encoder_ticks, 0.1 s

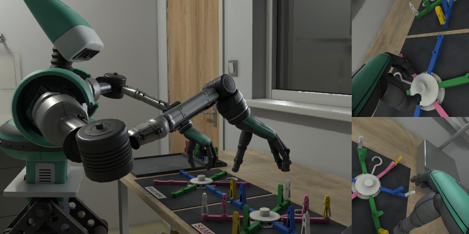R joints 63 66 -47 111 -120 79 -142, 524 -285 187, 0 0 -100, 100 0 0, 96, tips 15 -12 123, 21 106 124, 4 106 125, -13 107 122, -28 104 102. L joints 106 67 -115 120 64 -42 36, 473 181 78, 2 1 -100, -87 49 -2, 44, tips 15 -17 124, 24 -76 126, 6 -76 125, -10 -40 66, -21 -39 59. Torso joints 299. Base. Camera 187 -1243 441, 14 98 -13, 99 -14 -2
2763,2796,1517,3315,687,2943,437,96,15,-12,123,21,106,124,4,106,125,-13,107,122,-28,104,102,3251,2809,738,3418,2776,1566,2454,44,15,-17,124,24,-76,126,6,-76,125,-10,-40,66,-21,-39,59,299,0,0,2048

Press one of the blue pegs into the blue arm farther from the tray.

2762,2795,1517,3314,686,2943,437,96,15,-12,123,21,106,124,4,106,125,-13,107,122,-28,104,102,3293,2818,761,3423,2859,1525,2410,44,15,-18,124,24,-76,126,6,-76,125,-10,-40,66,-21,-39,59,300,0,0,2048
